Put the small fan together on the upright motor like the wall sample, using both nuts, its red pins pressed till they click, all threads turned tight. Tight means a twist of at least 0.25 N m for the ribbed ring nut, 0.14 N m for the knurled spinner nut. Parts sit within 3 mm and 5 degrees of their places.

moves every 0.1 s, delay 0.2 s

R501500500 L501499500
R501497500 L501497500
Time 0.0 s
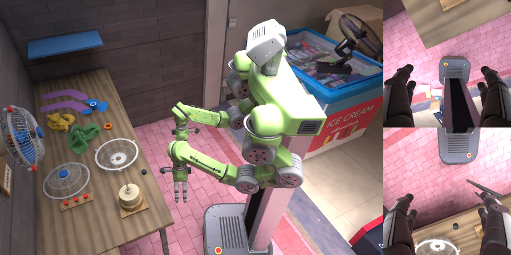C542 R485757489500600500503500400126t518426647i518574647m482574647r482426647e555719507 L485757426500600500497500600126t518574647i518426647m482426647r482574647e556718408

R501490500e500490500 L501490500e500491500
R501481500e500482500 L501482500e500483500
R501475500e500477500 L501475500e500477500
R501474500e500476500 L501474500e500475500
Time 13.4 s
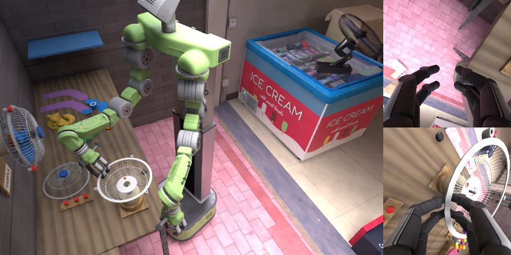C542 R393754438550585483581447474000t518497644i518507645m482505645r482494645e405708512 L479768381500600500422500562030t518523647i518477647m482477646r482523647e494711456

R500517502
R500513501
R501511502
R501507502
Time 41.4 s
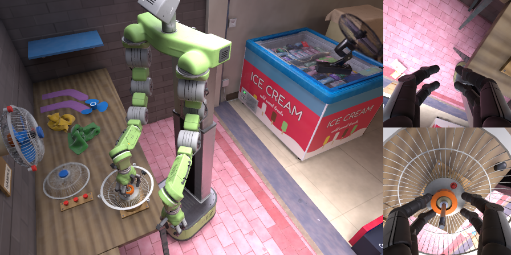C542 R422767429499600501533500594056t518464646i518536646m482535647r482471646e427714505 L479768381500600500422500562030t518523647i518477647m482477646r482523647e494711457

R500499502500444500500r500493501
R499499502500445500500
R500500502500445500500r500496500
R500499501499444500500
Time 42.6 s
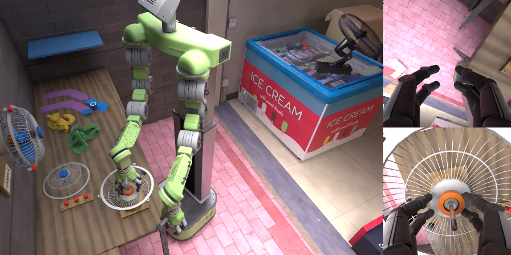C542 R422767429500600499405500468057t518464646i518537647m482536647r482464646e427707507 L479768381500600500422500562030t518523647i518477647m482477646r482523647e494711456

hold
R496500500i500499500
R493500498500500500500t500504499i500494499m500494499r500506499
R494501499t500509499i500487498m500487498r500513498
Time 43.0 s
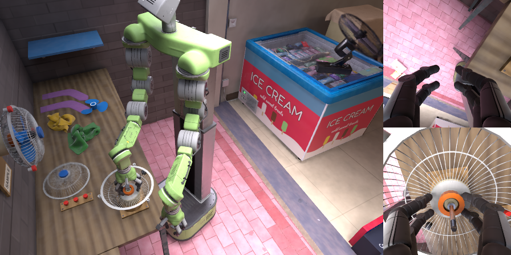C542 R421768429500600500405500467056t518464646i518536647m482536647r482464646e427707506 L479768381500600500422500562030t518523647i518477647m482477646r482523647e494711456

R498502500t500514498i500481496m500480496r500520496
Rt500501501i500500501m500500501r500500501
hold
Rt500500501i500500501m500499501r500501501
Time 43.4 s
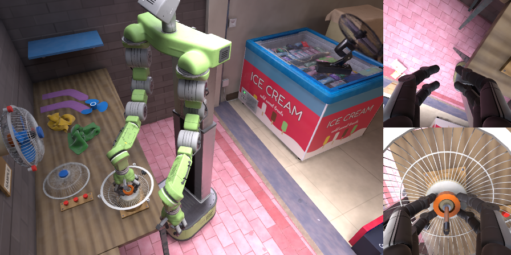C542 R420768428500600500406500467038t518472646i518526645m482527645r482473645e426707505 L479768381500600500422500562030t518523647i518477647m482477646r482523647e494711456

Rt500508499i500489498m500489498r500511498
Rt500513497i500480495m500481495r500519495
Rt500513496i500481494m500480494r500520494
hold
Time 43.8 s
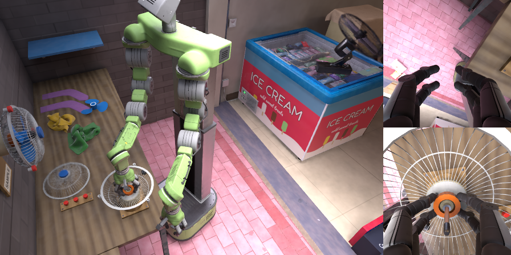C542 R420768428500600500406500467035t518474646i518524646m482526646r482473646e426707505 L479768381500600500422500562030t518523647i518477647m482477646r482523647e494711456

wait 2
Rm500481494
hold
R500498502
hold
Rt500509497i500486496m500484495r500516495
Rt500508498i500488497m500486496r500514496
R501498501500504500500t500510497i500485496m500483495r500517495
R501498501500524500500t500508497i500488496m500486496r500514496
R500498502500545500500i500487496m500485496r500515496
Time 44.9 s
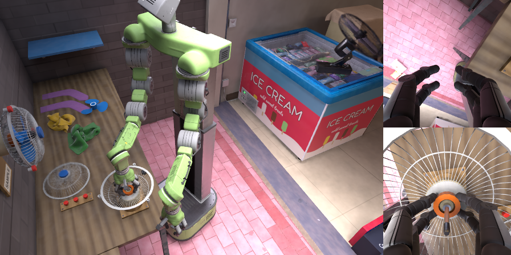C542 R420768428500600500405500469035t518474646i518525646m482526646r482473646e426707505 L479768381500600500422500562030t518523647i518477647m482477646r482523647e494711457

R500498502500557500500t500510497i500485495m500483495r500517495
R501498501500559500500t500512497i500483494m500481494r500519494
R501498501499559500500
R501498502499559500500
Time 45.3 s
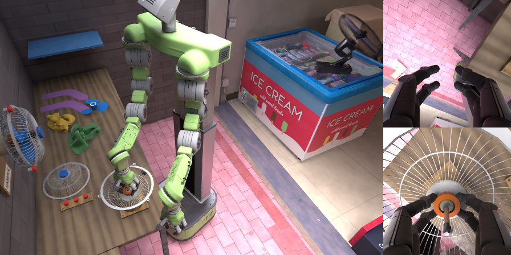C542 R420768428500600500409500541035t519474646i518525646m482526646r482474646e426710505 L479768381500600500422500562030t518523647i518477647m482477646r482523647e494711457

R500498502500559500500i500482494
R501498501500559500500
R501498501500560500500
R501498501500559500500
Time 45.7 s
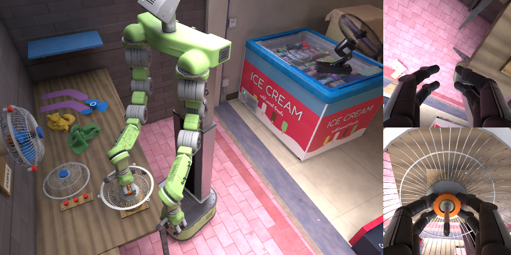C542 R420769428500600500471500596035t519474646i518525646m482526646r482474646e426713505 L479768381500600500422500562030t518523647i518477647m482477646r482523647e494711457

R501498501500559500500
R501498501500560500500
R501498501500560500500
R501498501500559500500
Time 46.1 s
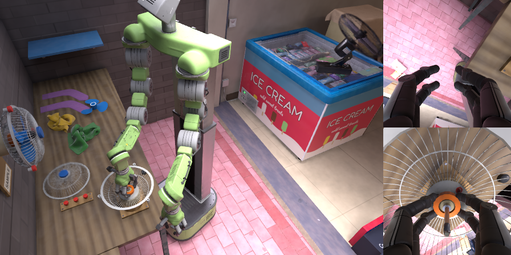C542 R420769428500600500555500584035t519474646i518525646m482526646r482474646e426715505 L479768381500600500422500562030t518523647i518477647m482477646r482523647e494711457

R501498501500559500500
R501498500500558500500
R500498500500559500500
R500498501500559500500
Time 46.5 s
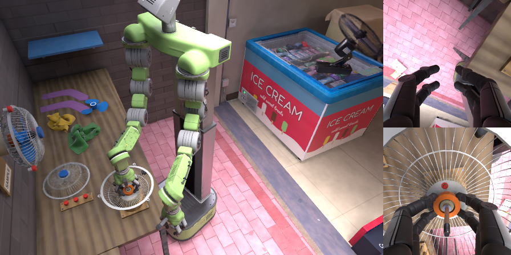C542 R420769428500600500599500514035t519474646i518525646m482526646r482474646e426717504 L479768381500600500422500562030t518523647i518477647m482477646r482523647e494711457

R500498501500560500500
R500498500500559500500
R500499501500559500500
R500499501500559500500
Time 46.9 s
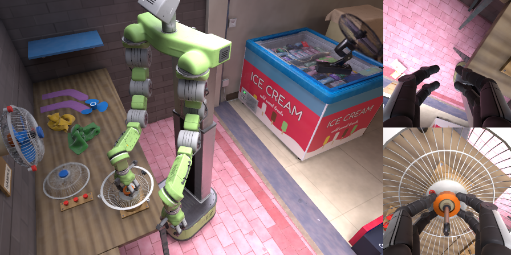C542 R420769428500600501575500434035t519473646i518525646m482525646r482474646e426719504 L479768381500600500422500562030t518523647i518477647m482477646r482523647e494711456

R500499501499560500500
R500499501499559500500
R500499501500559500500
R500499501500555500500t500509498i501487496m501486496r501514496
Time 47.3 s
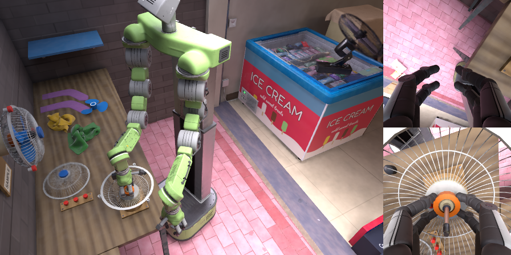C542 R420769428500600500499500400035t519474646i518525646m482525646r482474646e426721504 L479768381500600500422500562030t518523647i518477647m482477646r482523647e494711457

R501499501499536500500t500503499i500495499m500495499r500505499
R501498501499514500500t500499500i500501500m500501500r500499500
Rt500499500m500501500r500499500
Rt500498500i500502500m500502500r500499500
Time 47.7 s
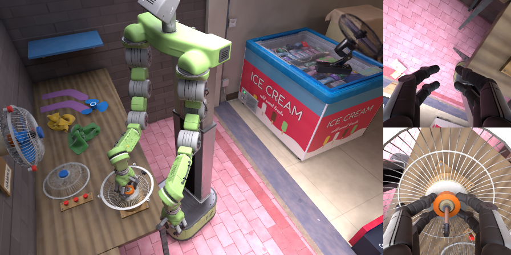C542 R420769428500600500448500415037t519472646i518526646m482526647r482473646e426721504 L479768381500600500422500562030t518523647i518477647m482477646r482523647e494711456

Rt500498500i500502500m500502500r500498500
Rt500496500i500506500m500505500r500496500
R500500502m500505500r500495500
hold
Rr500499500
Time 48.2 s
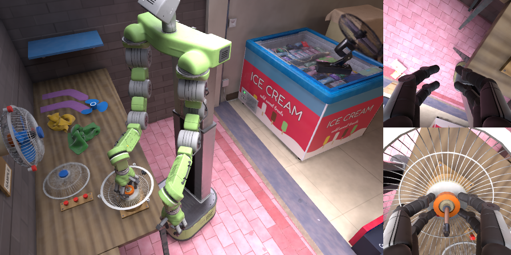C542 R420769428500600500448500414048t519468646i518532646m482532647r482467646e426721504 L479768381500600500422500562030t518523647i518477647m482477646r482523647e494711457

R500499502500499500500
R500497502500496500500
R500495501500489500500
R500496501500471500500
R500498502500454500500
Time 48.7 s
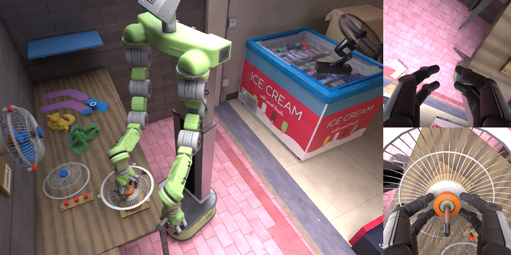C542 R420768428500600500452500412049t519468646i518532646m482533647r482467646e426721504 L479768381500600500422500562030t518523647i518477647m482477646r482523647e494711457

R500499502500447500500
R500499502500445500500
R500499501500444500500
R500499501500444500500
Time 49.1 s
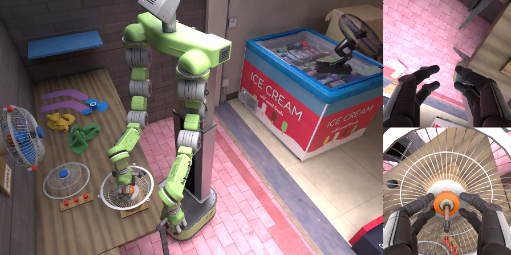C542 R420767428500600500525500403049t519468646i518532646m482533647r482467646e426720504 L479768381500600500422500562030t518523647i518477647m482477646r482523647e494711457

R500499502500445500500
R500500502500445500500
R500500502500444500500
R500499501500444500500
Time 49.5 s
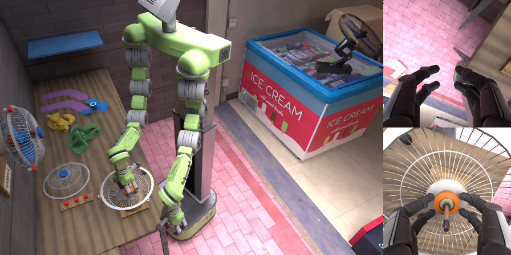C542 R420767428500600500582500443049t519468646i518532646m482533647r482467646e426719504 L479768381500600500422500562030t518523647i518477647m482477646r482523647e494711456

R500499501500444500500
R500499502500444500500
R500499502500444500500
R500499501500445500500
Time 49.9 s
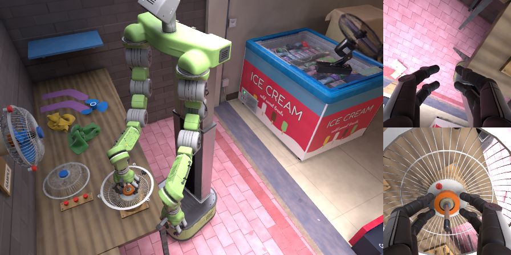C542 R420768428500600501595500530049t519468646i518532646m482533647r482467646e426717504 L479768381500600500422500562030t518523647i518477647m482477646r482523647e494711456

R500501501500445500500
R500503502500448500500t500502500i500497500m500497500r500502500
R500502502500467500500t500508500i500492500m500492500r500508500
R500500501499488500500t500512500i500488500m500488500r500512500
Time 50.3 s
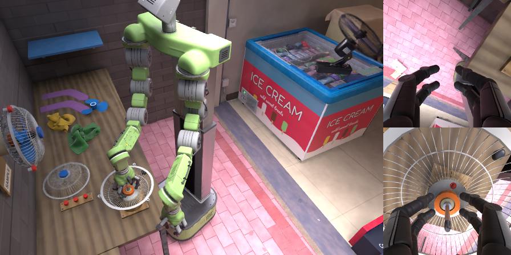C542 R420768428500600501553499585049t519468646i518532646m482533647r482467646e426715504 L479768381500600500422500562030t518523647i518477647m482477646r482523647e494711456

R500499501499498500500t500511500i500489500m500489500r500512500
Rt500501499i500495499m500496499r500503499
Rt500506497i500487495m500488495r500510496
Rt499511495i500480492m500481492r500518493
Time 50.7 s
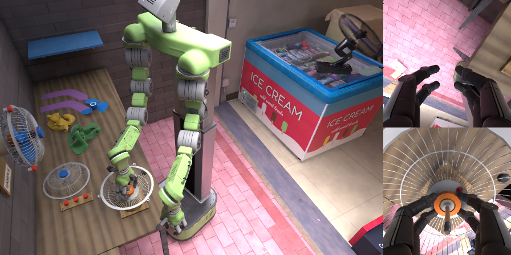C542 R420768428500600500535500594037t519475648i518528648m482527648r482473647e426715505 L479768381500600500422500562030t518523647i518477647m482477646r482523647e494711456

Rt499513496i500480493m500482494
Ri500481494
Rt500512496
hold
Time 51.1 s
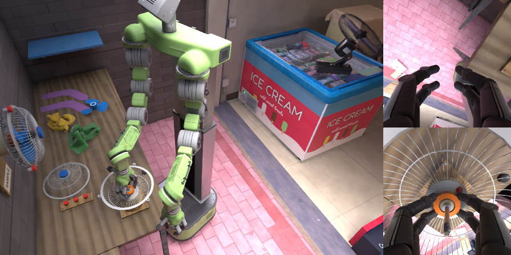C542 R420769428500600500535500594036t519475646i518526646m482525646r482474646e426715505 L479768381500600500422500562030t518523647i518477647m482477646r482523647e494711456

Rt500510497i500484495m500486496r500515496
Rt500507498i500487497m500489497r500512497
R500498501500504500500
R500499501500524500500e500495499 Le500501499
R500499501500546500500i500487496
R500499501500558500500t499508498i500486496m500487497
R500499501500560500500t499510497i500484495m500485496r500515496
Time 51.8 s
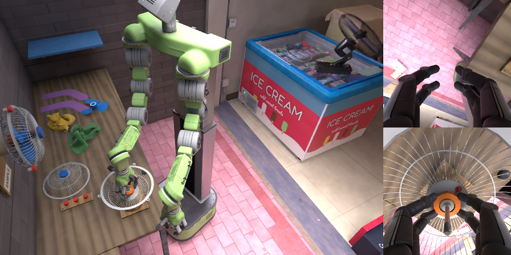C542 R420769428500600501556500583036t519474646i518527646m482526646r482474646e426714505 L479767381500600500422500562030t518523647i518477647m482477646r482523647e494711456

R500499501500560500500t499511497i500482495m500483495r500517495
R501499501500561500500t500512496i500481494m500482494r500518494
R501499501500560500500
R500499501500560500500
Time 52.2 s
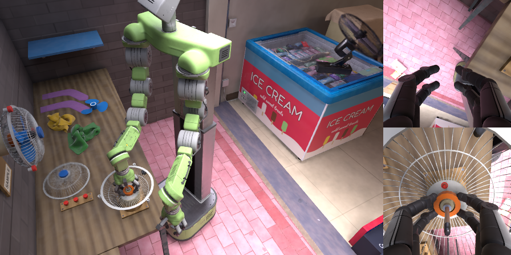C542 R420769428500600501600500500036t519474646i518526646m482525646r482474646e426716504 L479768381500600500422500562030t518523647i518477647m482477646r482523647e494711456

R500499501500560500500
R501499501500561500500
R501499501499560500500
R501499501499556500500m500484495
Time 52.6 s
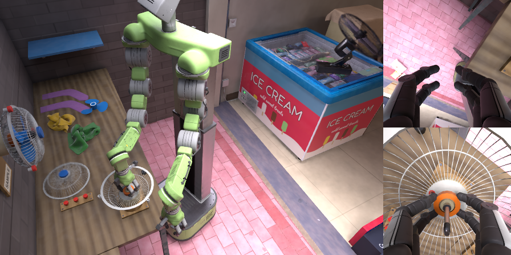C542 R420769428500600501564500423036t519474646i518526646m482525646r482474646e426718504 L479768381500600500422500562030t518523647i518477647m482477646r482523647e494711456

R501498501500536500500
hold
R501499501500502500500
hold
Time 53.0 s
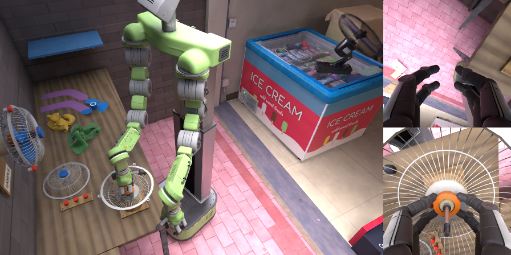C542 R420769428500600500516500401035t519474646i518526646m482525646r482474646e426719504 L479768381500600500422500562030t518523647i518477647m482477646r482523647e494711456

hold
R501498501500516500500
R501498501500530500500
R501498501500524500500
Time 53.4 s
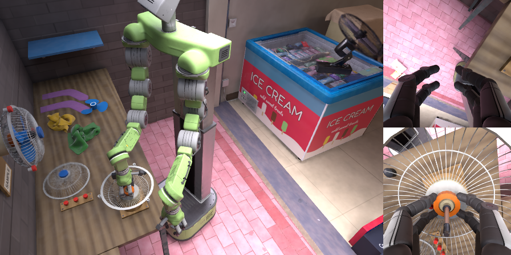C542 R420769428500600500507500400035t519474646i518526646m482525646r482474646e426720504 L479768381500600500422500562030t518523647i518477647m482477646r482523647e494711456

hold
hold
hold
R501498501499522500500
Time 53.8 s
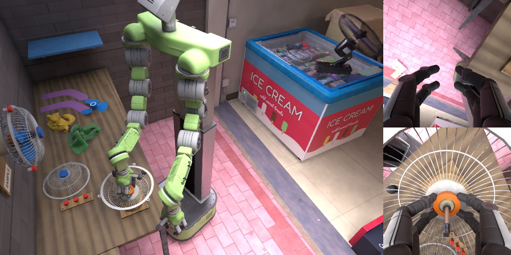C542 R420769428500600500485500401035t519474646i518526646m482525646r482474646e426720504 L479768381500600500422500562030t518523647i518477647m482477646r482523647e494711456

R501498501499541500500
R501498501500532500500
R501498501500512500500
hold
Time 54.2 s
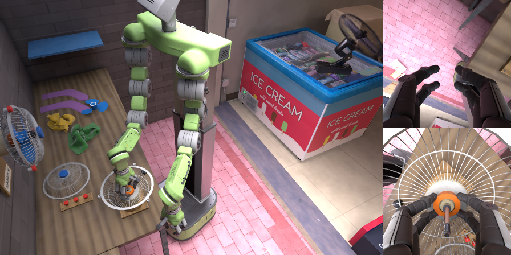C542 R420769428500600500449500414035t519474646i518526646m482525646r482474646e426721504 L479768381500600500422500562030t518523647i518477647m482477646r482523647e494711457

hold
R501498501500510500500
R501498501500518500500t500509498i500486496m500488497r500513497
R501498501500514500500t500503499i500495499m500496499r500505499
